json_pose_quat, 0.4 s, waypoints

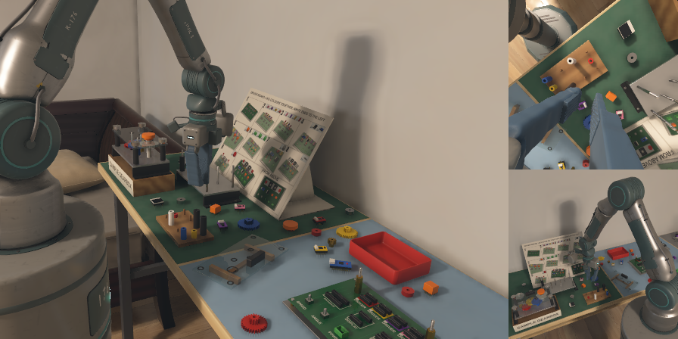R 343 338 917, 0 1 -100, 44 90 1, 21. Base. Camera 355 -786 1363, 10 93 -35, 100 -9 5
{"arm": {"position": [0.343, 0.338, 0.917], "rotation": [0.003, -0.227, -0.974, -0.005], "gripper": 0.021}, "base": [0.000, 0.000, 0.000]}

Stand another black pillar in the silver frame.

{"arm": {"position": [0.340, 0.291, 0.885], "rotation": [0.005, -0.255, -0.967, 0.000]}}
